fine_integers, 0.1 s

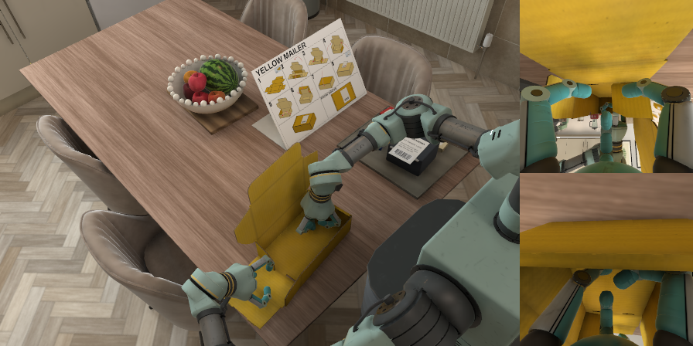R 476 -7 17, 8 10 -99, -90 43 -3, 10, tips 0 2 146, 17 10 108, -16 9 108. L 441 212 41, -1 -71 -70, 88 33 -35, 48, tips 0 32 133, 27 -16 133, -28 -16 133. Base. Camera -47 526 1127, 54 -38 -75, -66 -75 -9
47603,-664,1683,-16101,25489,611,1047,0,157,14552,1671,971,10842,-1624,949,10789,44131,21226,4070,13291,22173,-9417,4775,0,3226,13275,2735,-1572,13257,-2750,-1601,13253,0,0,0

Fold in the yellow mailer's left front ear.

47430,-746,-85,-16119,25568,590,2741,0,-2682,15627,1684,971,10834,-1632,959,10782,41612,24468,4606,10393,23203,-8173,4837,0,3228,13316,2738,-1555,13245,-2789,-1609,13199,3,-2,-1
